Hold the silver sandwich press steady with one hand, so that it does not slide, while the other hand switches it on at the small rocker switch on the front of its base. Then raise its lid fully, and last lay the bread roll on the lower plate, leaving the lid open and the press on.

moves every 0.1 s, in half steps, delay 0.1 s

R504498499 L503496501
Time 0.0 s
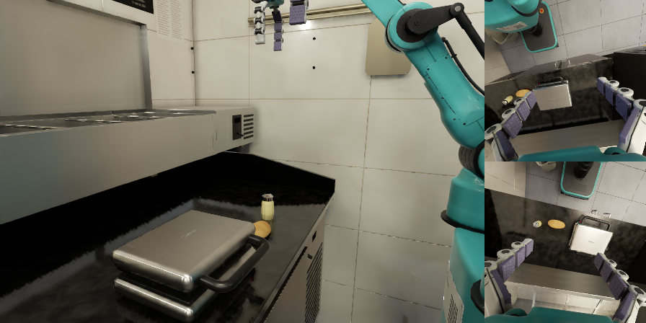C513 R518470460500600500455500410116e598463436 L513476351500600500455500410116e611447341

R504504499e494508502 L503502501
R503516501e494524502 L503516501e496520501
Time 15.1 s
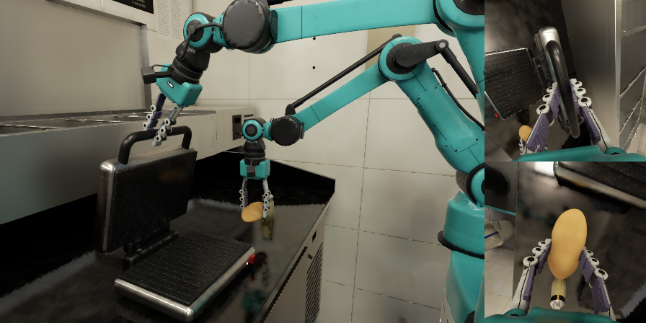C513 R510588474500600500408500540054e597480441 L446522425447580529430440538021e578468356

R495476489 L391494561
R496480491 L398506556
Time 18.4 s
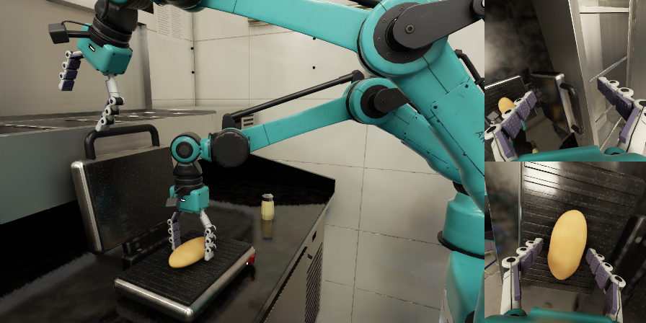C513 R468593420500600500413500549088e572504421 L419507403446579529431439538116e553482357

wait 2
R504496502 L506496501
hold
L507494503
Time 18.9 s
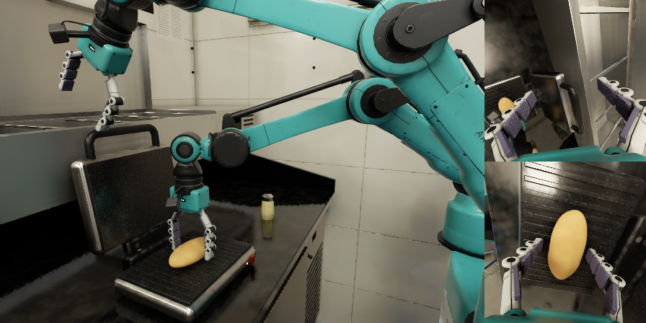C513 R468593420500600500413500549088e572504421 L419507403446579529431439538116e553482357

hold
L504496502
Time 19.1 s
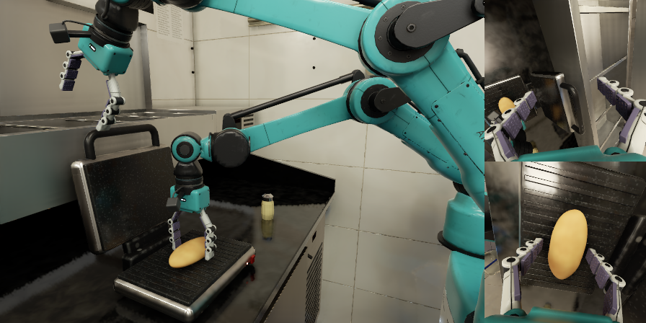C513 R469593420500600500413500549088e572503421 L420507404446579529431439538116e554482357

hold
hold
R506462501 L503496501
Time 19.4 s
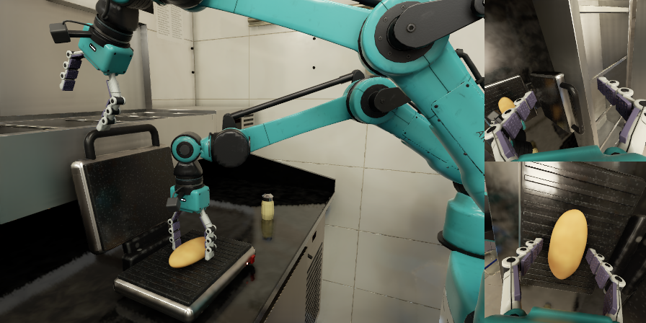C513 R469593420500600500413500549088e572503421 L420507404446579529431439538116e554482357

R510428501500500500508
R531400503
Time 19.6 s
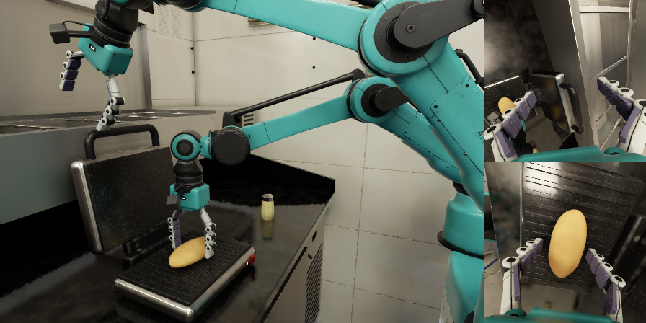C513 R469590420501600500413500549088e572503421 L419507404446579529431439538116e554482357

R555396507500500500519
R583404509
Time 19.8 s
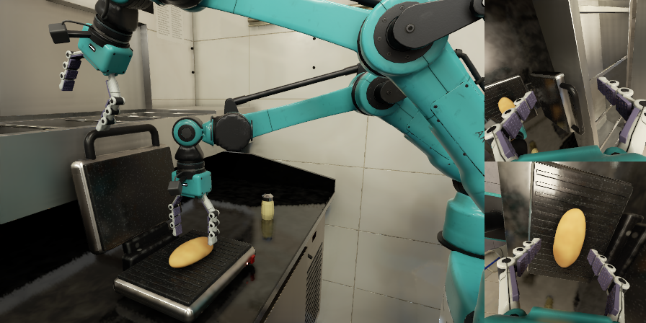C513 R471582421501600500413501549100e575499421 L419507404446579529431439538116e554482357

R602414512500500500510
R603428510
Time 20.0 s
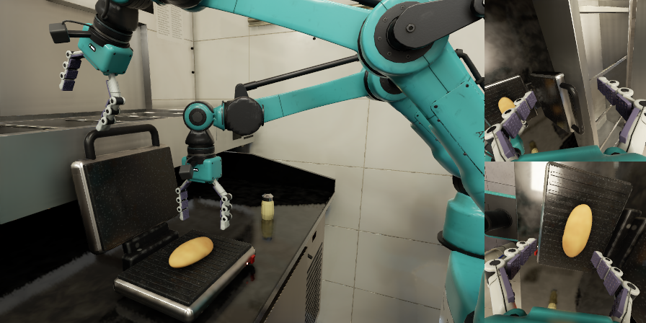C513 R478574421500600500413500549110e581491421 L420507404446579529431439538116e554482357

R593440510
R563460508
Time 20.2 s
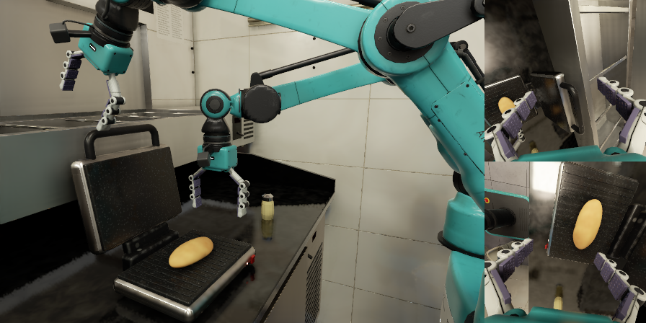C513 R487568422500600500413500549116e590483421 L420507404446579529431439538116e554482357

hold
hold
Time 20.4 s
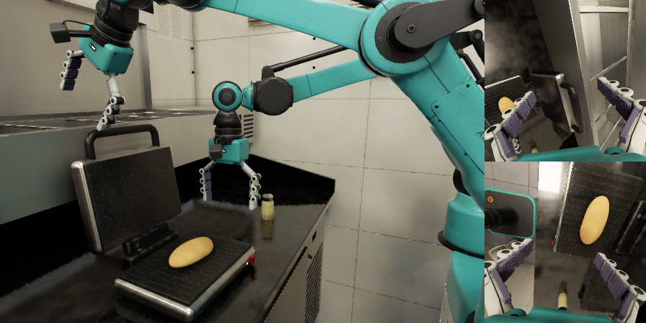C513 R492565423500600500413500549116e596478422 L420507404446579529431439538116e553482357

hold
hold
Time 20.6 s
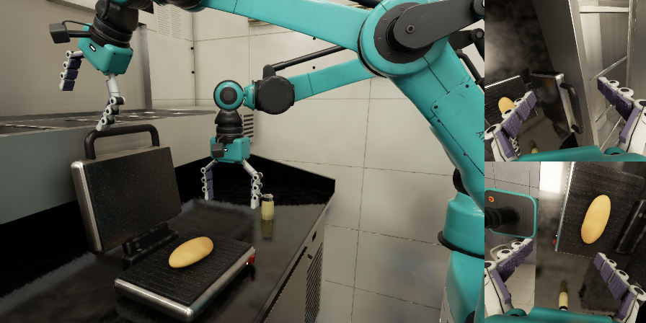C513 R493564423500600500413500549116e597477422 L419507404446579529431439538116e553482357

hold
hold
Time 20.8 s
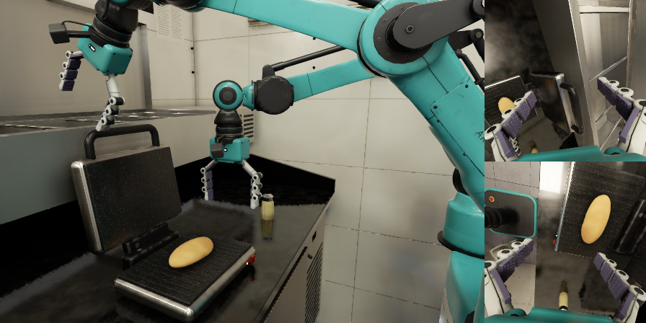C513 R493564423501600500413501549116e597477422 L419507404446579529431439538116e553482357

hold
hold
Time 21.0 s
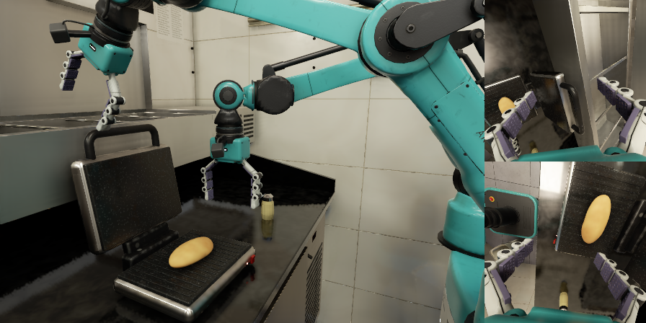C513 R493564423501600500413501549116e597477422 L420507404446579529431439538116e553482357

hold
hold
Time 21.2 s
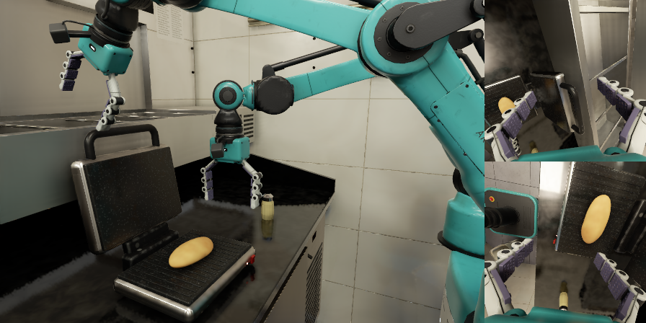C513 R493564423501600500413501549116e597477422 L420507404446579529431439538116e553482357

hold
hold
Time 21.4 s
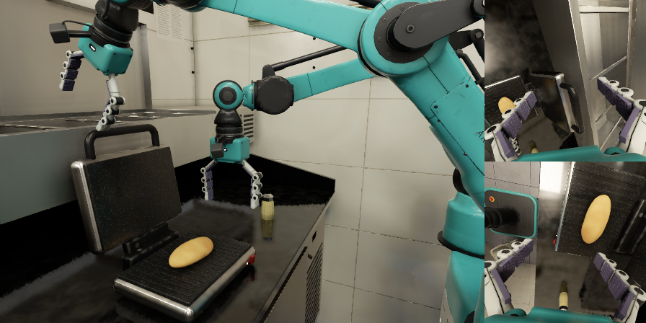C513 R493564423501600500413501549116e597477422 L420507404446579529431439538116e553482357

hold
hold
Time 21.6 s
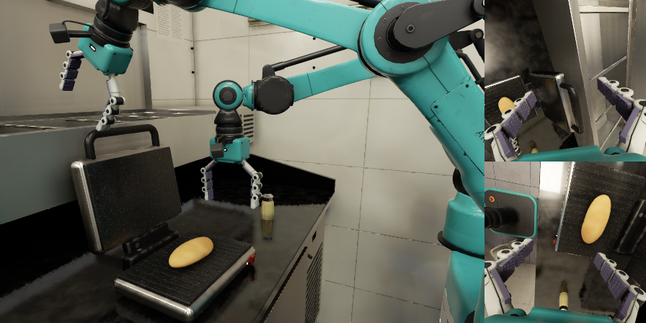C513 R493564423501600500413501549116e597477422 L420507404446579529431439538116e553482357

done
